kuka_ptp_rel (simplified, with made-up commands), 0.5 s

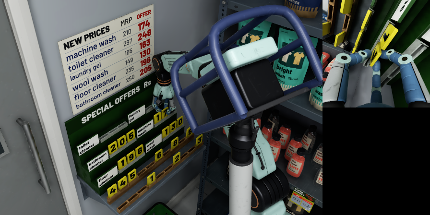R joints 15 27 81 1 62 -13, 528 -149 1011, 1 -3 -100, 100 -3 1, 18, tips 0 -20 146, 13 8 146, -13 8 146. Torso joints 257. Base. Camera -254 697 1954, 54 -56 -63, -73 -69 0

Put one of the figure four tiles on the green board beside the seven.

PTP_REL {A1 -0.88, A2 -2.14, A3 -0.89, A4 -0.20, A5 3.01, A6 1.00}
GRIP(25.9)
SET_thumb({thumb_x 0.0, thumb_y -2.8, thumb_z -0.1})
SET_index({index_x 3.7, index_y 1.6, index_z -0.3})
SET_middle({middle_x -4.3, middle_y 2.2, middle_z 0.6})
